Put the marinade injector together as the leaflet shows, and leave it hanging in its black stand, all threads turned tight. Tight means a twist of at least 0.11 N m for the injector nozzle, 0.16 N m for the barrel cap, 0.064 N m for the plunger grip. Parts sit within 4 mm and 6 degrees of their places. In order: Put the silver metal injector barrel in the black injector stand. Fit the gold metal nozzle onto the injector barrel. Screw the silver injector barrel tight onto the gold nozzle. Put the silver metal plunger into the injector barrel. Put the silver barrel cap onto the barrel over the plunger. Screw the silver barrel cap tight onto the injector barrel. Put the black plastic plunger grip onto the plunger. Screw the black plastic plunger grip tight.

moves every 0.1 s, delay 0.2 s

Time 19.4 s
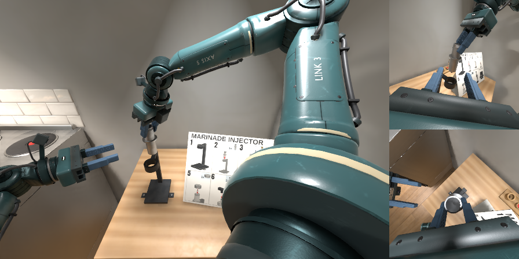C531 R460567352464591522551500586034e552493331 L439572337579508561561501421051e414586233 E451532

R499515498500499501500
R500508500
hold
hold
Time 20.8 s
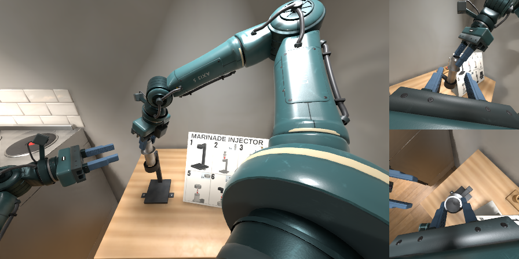C531 R459577350463591521549500587034e548497335 L439572337579508561561501421051e414586233 E451532

hold
hold
hold
R500510500
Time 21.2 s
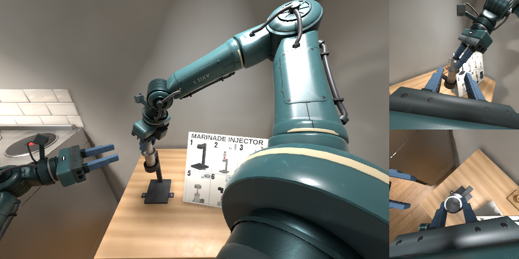C531 R459578350463591521549500587034e548497335 L439572337579508561561500421051e414586233 E451532

R500522499e494509508
R501527499e495515512
R501524500e495513510
R500517500e494507505
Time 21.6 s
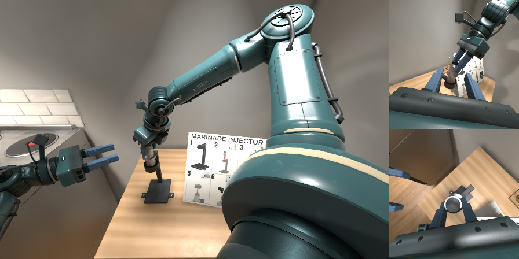C531 R459584350463591521549500587034e546498337 L439572337579508561561501421051e414586233 E451532

R500511500e495503502
R500505500e498502501
hold
hold
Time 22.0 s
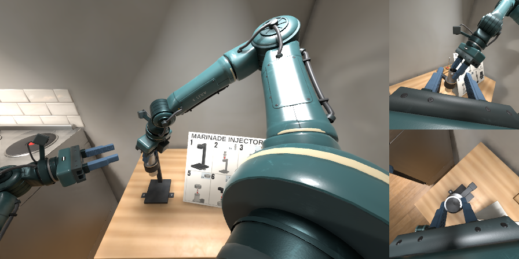C531 R459591350463591521549500587034e544502340 L439572337579508561561500421051e414586233 E451532

R500500500500500500517
hold
hold
hold
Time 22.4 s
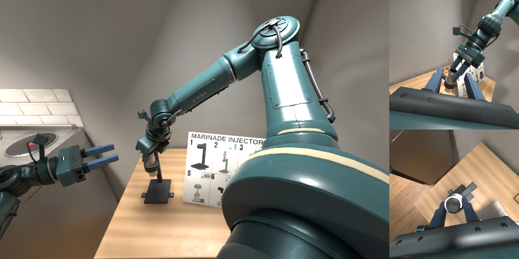C531 R459591350463591521549500587046e544502340 L439572337579508561561501421051e414586233 E451532

hold
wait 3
R506483497500500500489
R514467495500501500500
R525464500500505500500
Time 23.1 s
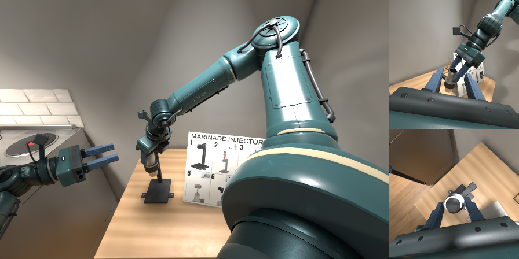C531 R460588350463591521549500587048e546502339 L439572337579508561561500421051e414586233 E451532

R534472510500510499500
R542484519500512499500
R548494523500512500500
R550499524500511500500
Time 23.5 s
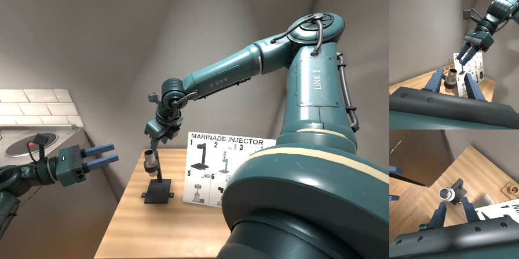C531 R471576352465590525557500582040e559501336 L439572337579508561561501421051e414586233 E451532

R547501522500510499500e542529488
R546502521500510499500e533507478
R549501522500511499500e526490470
R552500524500511499500e522485468
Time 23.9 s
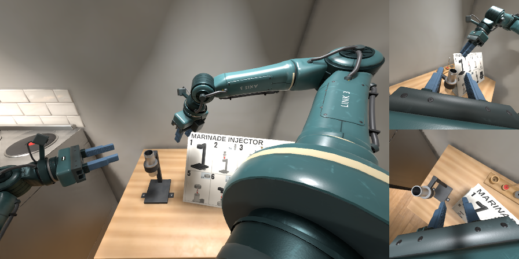C531 R491576362469590529569501572040e579514331 L439572337579508561561501421051e414586233 E451532

R553500525500511499500
R553500525500512499500
R552500524500512499500
R552500524500511499500
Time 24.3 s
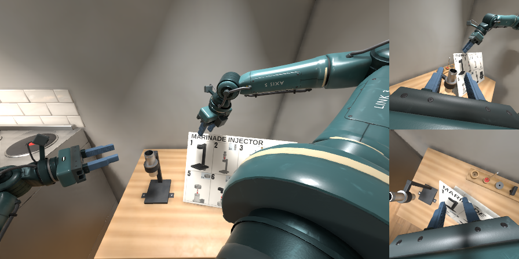C531 R514576372474590534580500560040e590509318 L439572337579508561561501421051e414586233 E451532

R553500524500511499500
R552500524500512500500
R552500524500512500500
R552504524500511499500
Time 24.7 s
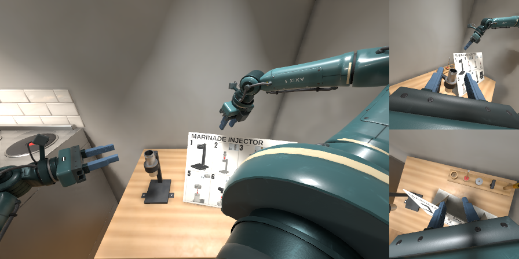C531 R536576383481591537589500546040e594507309 L439572337579508561561500421051e414586233 E451532

R551509523500511499500
R549515523501512499500
R547521522501512499500
R545528521500512500500
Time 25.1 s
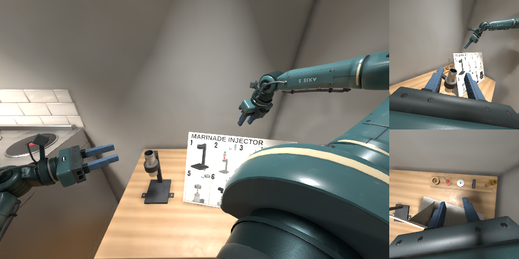C531 R559579393487591540595500530040e597508306 L439572337579508561561501421051e414586233 E451532

R543533519500512500500
R540536518500511499500
R538537517500511499500
R534534516501510500500
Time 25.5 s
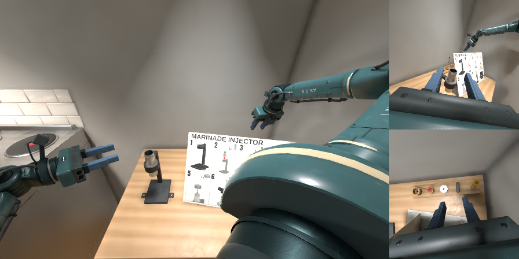C531 R580593403495591542599500511040e597515312 L439572337579508561561501421051e414586233 E451532

R530530514501509500500
R523524510500507499500
R516517507500505499500
R511511505500503500500
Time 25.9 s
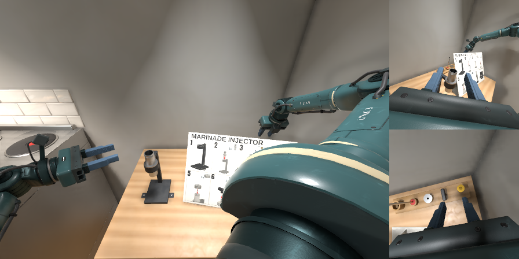C531 R592605408500591542600500498040e596521317 L439572337579508561561501421051e414586233 E451532

R507507503500502500500
R504504502
R501501501
hold
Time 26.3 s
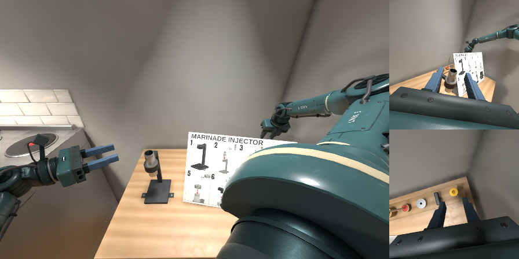C531 R597610410503591542600500494040e595525321 L439572337579508561561501421051e414586233 E451532

hold
hold
R500507506
R500515512501501500500
R500519513
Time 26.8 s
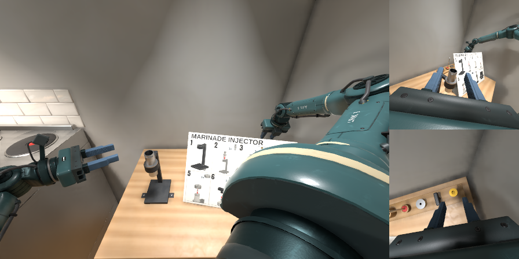C531 R597611412503591542600500494040e594526322 L439572337579508561561501421051e414586233 E451532

R501517510500500500500
R501513506
R500509504
hold
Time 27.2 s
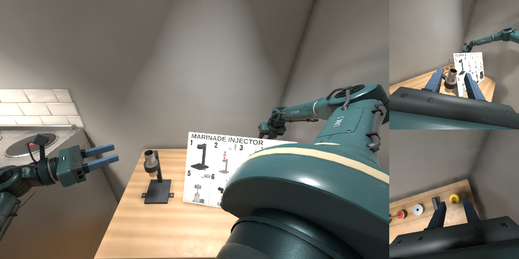C531 R597617416503591542600500494040e592531326 L439572337579508561561501421051e414586233 E451532

R500501501
R500500500500500500461
hold
R500500500
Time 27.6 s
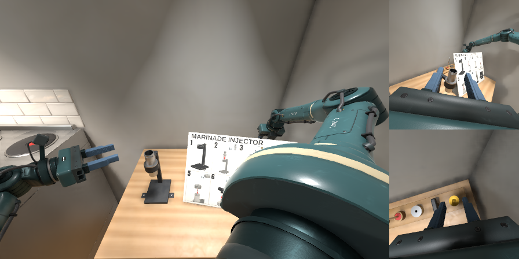C531 R597619416503591542600500494040e591533327 L439572337579508561561501421051e414586233 E451532

hold
hold
hold
hold
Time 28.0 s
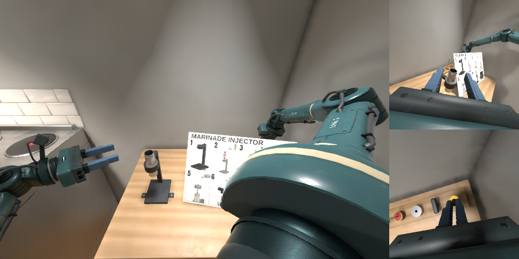C531 R597619416503591542600500494005e591534327 L439572337579508561561501421051e414586233 E451532

hold
R500500500500500500540
hold
hold
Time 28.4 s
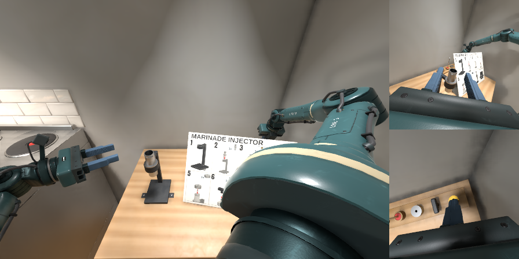C531 R597619416503591542600500494003e591534327 L439572337579508561561501421051e414586233 E451532

hold
hold
hold
hold
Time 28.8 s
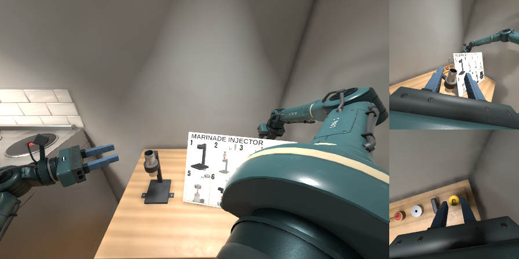C531 R597619416503591542600500494035e591534327 L439572337579508561561501421051e414586233 E451532

hold
R500502501
R501507503
R500508504500500500460
hold
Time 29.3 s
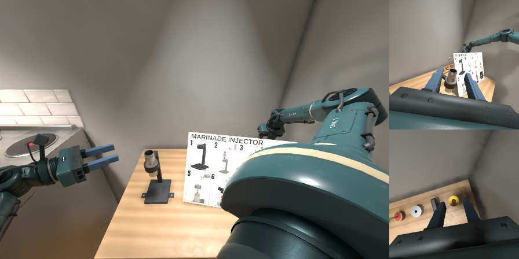C531 R597620417503591542600500494040e591535328 L439572337579508561561501421051e414586233 E451532

hold
hold
hold
hold
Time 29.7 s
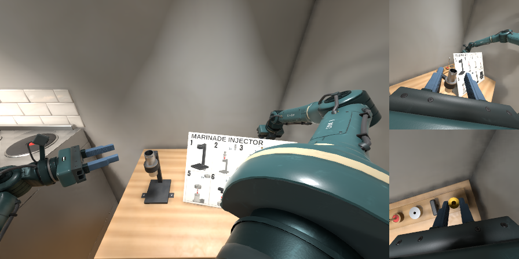C531 R597621417503591542600500494025e590535329 L439572337579508561561501421051e414586233 E451532

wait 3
R501486500 L508513492497500504489
R501471500e508491490 L517527484494500508500
R500463499e509488487 L522535480492500510500
R499464500e506487490 L523536479491500511500
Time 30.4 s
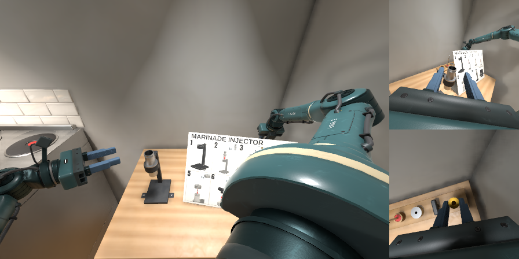C531 R597617417503591542600500493024e591534328 L441576335579513560561501421043e414587232 E451532

R500465500 L520532481492500510500
R498464500500499500500 L516526484494500508500
R492460496500495500500 L512519488496501505500
R483458490500491500500 L508512493497501503500
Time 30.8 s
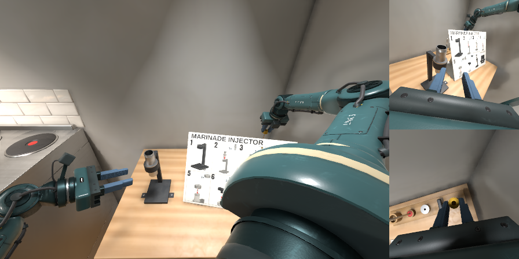C531 R597602417503591542600500494024e594529323 L451590327575532558561500421040e412592223 E451532

R475457485500487500500 L504506497
R470457482500483500500
R468457481500481501500
R467457481499481501500e506492484 L499500500
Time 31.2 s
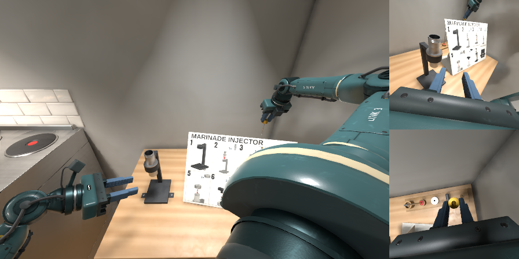C531 R589583412497591542600499509024e596521317 L454595324574537556560500420040e411594221 E451532

R466458481499482501500
R466459480500482501500
R464460478500481500500
R461463477500480500500
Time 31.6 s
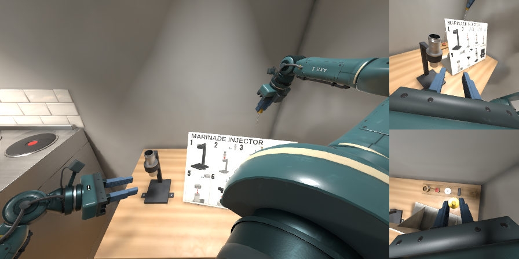C531 R575565404485591540594500535024e599516309 L453595324574537556560500420040e411594221 E451532

R458470475499480501500
R455477473499480501500
R453484471500480501500
R452491470500480501500
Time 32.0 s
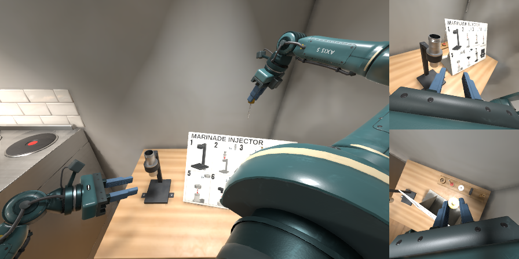C531 R555549392474591533577499564024e599513306 L453595324574537556560500420040e411594221 E451532

R451496469499481501500
R450499469499481500500
R450501468499481500500
R451501468500482501500
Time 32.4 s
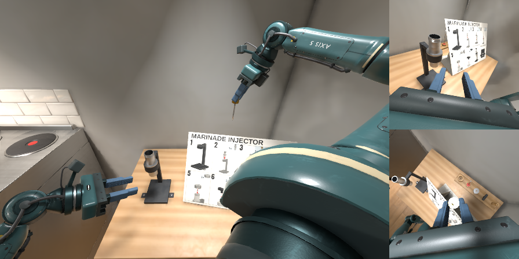C531 R537546380466591525559499581024e599513307 L453595324574537556560500420040e411594221 E451532

R452500469500482501500
R452500469499482501500
R451503469499482501500
R452506469500481501500
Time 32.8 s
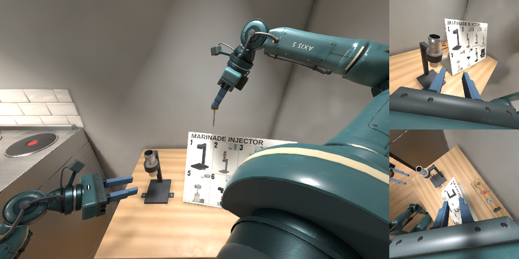C531 R513547365461591514532499595024e595515316 L453595324574537556560500420040e411594221 E451532

R454512470500480501500
R456519471499480500500
R459527473499481500500
R461533475500481501500
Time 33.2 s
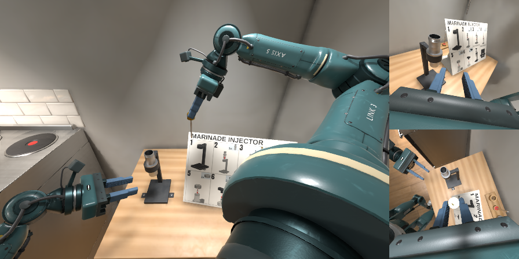C531 R494552351459591502503500600024e586518328 L453595324574537556560500420040e411594221 E451532

R465538476500481502500
R468541478499481501500
R469542480499482501500
R470543480500482501500
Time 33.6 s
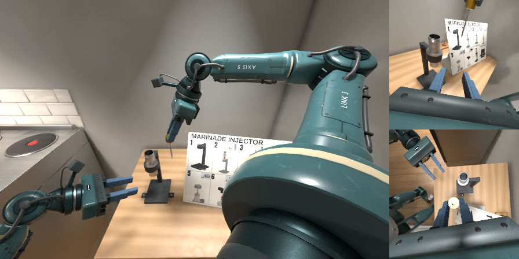C531 R478568341460591489475500597024e574513334 L453595324574537556560500420040e411594221 E451532

R472541481500483501500
R474538483500484501500
R478532486500487501500
R483526489500490501500
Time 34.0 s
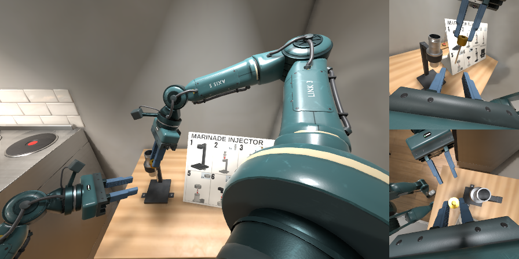C531 R467583333463591480453500588024e561509339 L453595324574537556560500420040e411594221 E451532

R489517494500493501500
R493510497500496500500
R496506498500498500500
R497505498500498500500
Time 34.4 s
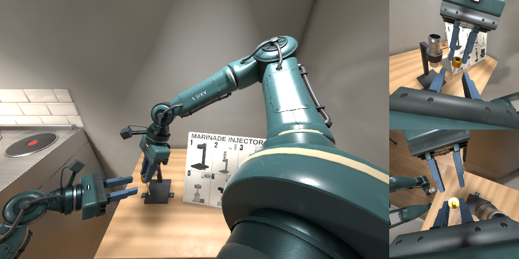C531 R461593329466591475441500581024e547510344 L453595324574537556560500420040e411594221 E451532

hold
hold
hold
hold
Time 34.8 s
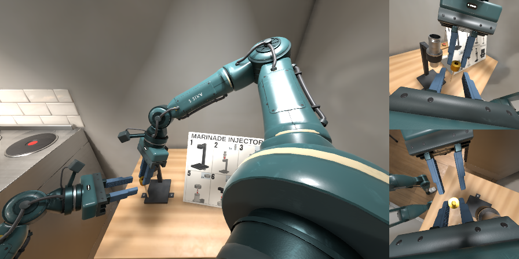C531 R460595328467591474440500580024e545511344 L453595324574537556560500420040e411594221 E451532

hold
L506503503500500501500
L512507506
R500500500 L514507508
L513506508
L509504507
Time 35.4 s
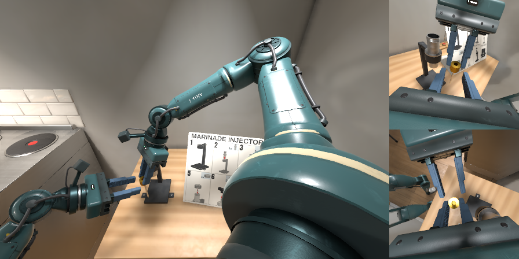C531 R460595328467591474440500580024e545511344 L456596325574537556560500420040e412594222 E451532

L506503505
L503502503
hold
hold
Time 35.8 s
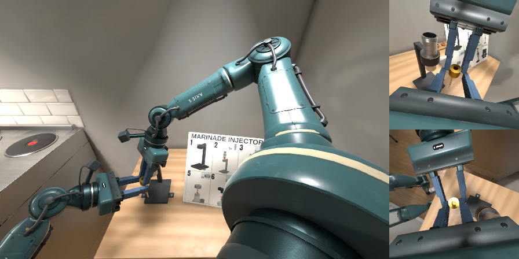C531 R460595328467591474440500580024e545511344 L460598328574537556560500420040e415594225 E451532

L500500499500500500461
hold
L500500500
hold
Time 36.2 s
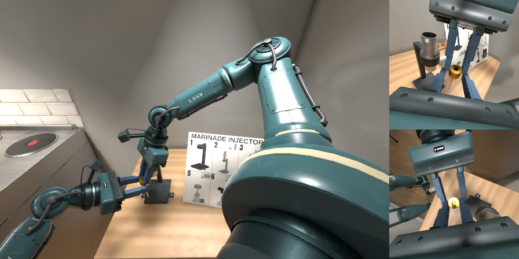C531 R460595328467591474440500580024e545511344 L460599329574537556560500420034e415594225 E451532

hold
hold
R500500500500500500518
hold
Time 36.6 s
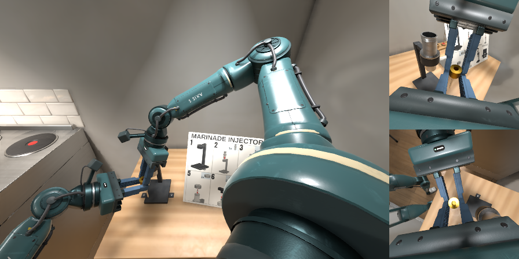C531 R460595328467591474440500580024e545511344 L460599329574537556560500420024e415594225 E451532

hold
hold
hold
hold
